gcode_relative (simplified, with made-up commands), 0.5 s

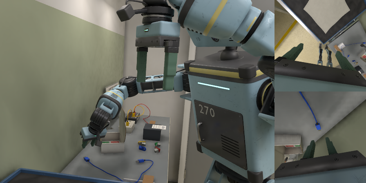R 528 -383 91, 11 -57 -81, 98 19 -1, 36. L 538 234 486, 0 0 -100, 0 -100 0, 110. Base. Camera 792 676 542, -43 -89 -16, -90 43 5

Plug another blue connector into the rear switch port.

T1 G91 G1 X1.7 Y-0.5 Z-8.2
